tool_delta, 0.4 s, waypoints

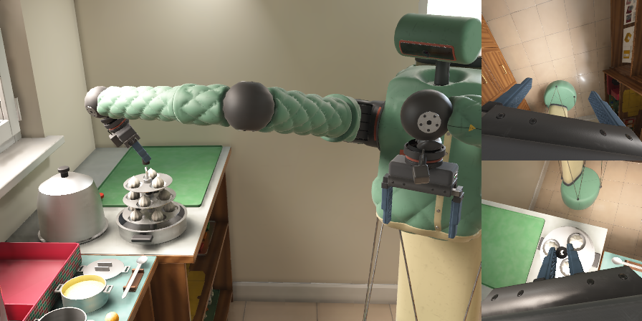R -310 587 1580, 47 86 19, 37 0 -93, 21. L 306 508 947, 0 100 0, -84 0 54, 110. Base. Camera 830, -2 36 93, 100 5 0

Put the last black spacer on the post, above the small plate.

R492501511500500500481 B500500500
